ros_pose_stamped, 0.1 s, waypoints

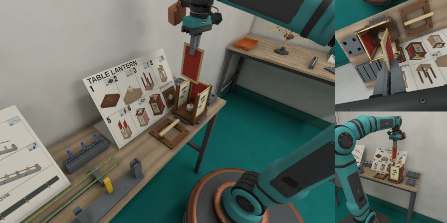R 490 13 1117, 1 0 -100, -2 100 0, 3. Base. Camera 82 524 1372, 54 -53 -66, -66 -75 6
pose: {position: {x: 0.4904, y: 0.0126, z: 1.1171}, orientation: {x: -0.008, y: 1.000, z: -0.001, w: 0.004}}
gripper: {position: 0.0025}
base: {forward: 0.0000, left: 0.0000, turn_left: 0.000}

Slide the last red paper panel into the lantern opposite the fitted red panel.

pose: {position: {x: 0.4772, y: 0.0254, z: 1.0963}, orientation: {x: -0.069, y: 0.998, z: 0.000, w: 0.003}}
gripper: {position: 0.0000}
base: {forward: 0.0000, left: 0.0001, turn_left: 0.000}
